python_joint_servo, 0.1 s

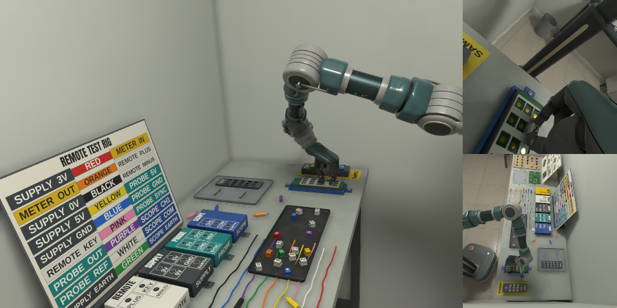R joints 136 58 91 97 32 71 -53, -37 -521 40, 9 1 -100, -24 97 -1, 3, tips 16 35 124, 16 60 125, 7 45 63, -10 43 56, -22 42 51. Torso joints 630. Base. Camera 1039 26 561, -70 -64 -32, -64 76 -10
arm.servo_j([2.377, 1.013, 1.595, 1.692, 0.557, 1.234, -0.920])
arm.gripper.move(0.003)
arm.move_thumb(0.016, 0.035, 0.124)
arm.move_index(0.016, 0.060, 0.125)
arm.move_middle(0.007, 0.045, 0.063)
arm.move_ring(-0.010, 0.043, 0.056)
arm.move_little(-0.022, 0.042, 0.051)
torso.move(0.630)
base.move(0.000, 0.000, 0.000)

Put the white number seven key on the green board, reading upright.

arm.servo_j([2.378, 1.013, 1.595, 1.692, 0.558, 1.233, -0.920])
arm.gripper.move(0.000)
arm.move_thumb(0.016, 0.041, 0.122)
arm.move_index(0.016, 0.055, 0.123)
